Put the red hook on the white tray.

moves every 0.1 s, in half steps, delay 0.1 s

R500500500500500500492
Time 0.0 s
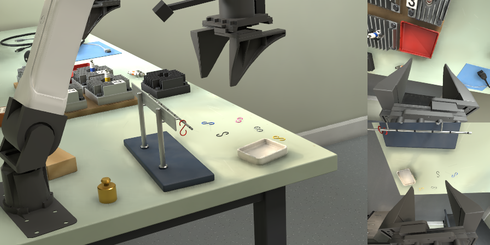C520 R510568491498600499447499585075 L431570616499600499447500585075

R497502492500502500500
R494504481500504502491
R483508460498510502500
R475512436498516504491
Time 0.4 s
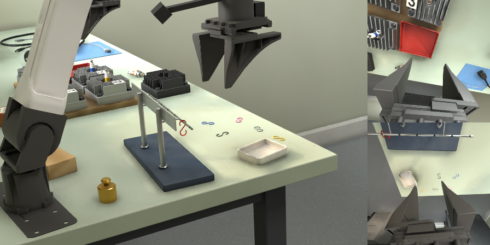C520 R509569488497600499449500586058 L431570616499600499447500585075

R467516415498522504500
R464520405498524504492
R465520417500520504500
R473516438500516504491
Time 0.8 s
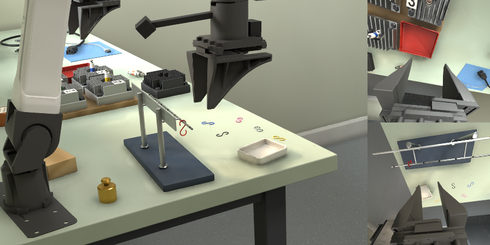C520 R503573471493600497462500593041 L431570616499600499447500585075

R483510462500510502500
R492504479500506502492
R497502490500502500500
R498500496
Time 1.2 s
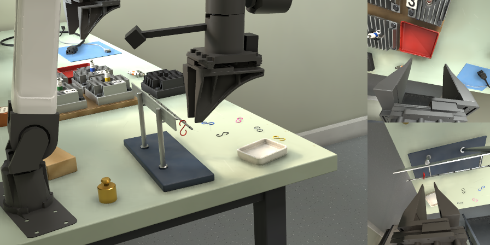C520 R500575464491600497468500595024 L431570616499600499447500585075

hold
hold
R498504496
R497506492500500498495
R493510489
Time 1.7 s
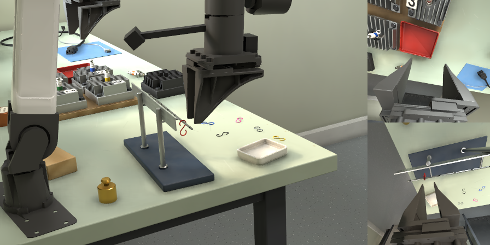C520 R499575464491600497468500595024 L431570616499600499447500585075

R489510489500500500495
R487508491
R487506491500500498495
R491504493
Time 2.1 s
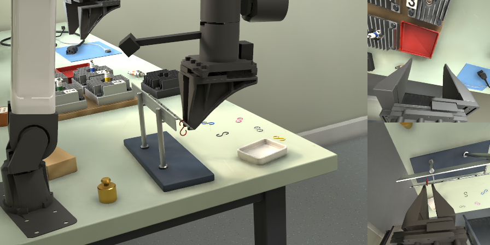C520 R497577462491600497468500595014 L431570616499600499447500585075

R493502493
R491500493500500502500
R488500495
hold
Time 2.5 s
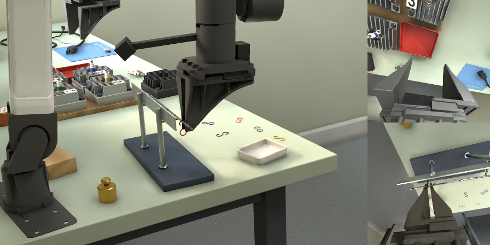C520 R496578462493600498468500595008 L431570616499600499447500585075

R491500493498500504503
R491500493498500504492
hold
hold
